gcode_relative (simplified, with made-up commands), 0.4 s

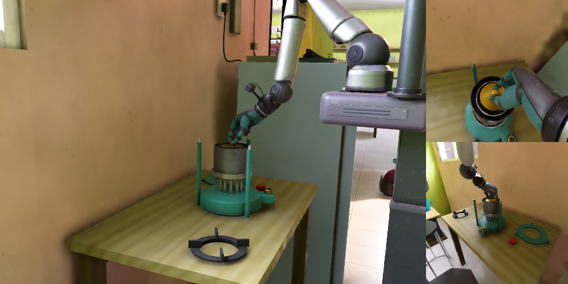R 481 -6 240, 25 39 -89, 86 -50 2, 3, tips 15 33 124, 16 57 125, 7 45 63, -10 43 56, -22 42 51. Base. Camera -120 1161 470, 50 -85 -18, -86 -51 2

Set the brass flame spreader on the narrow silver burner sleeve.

G91 G1 X-0.1 Y-0.1 Z-7.4 A0.0 B0.0 C0.0 S0.4
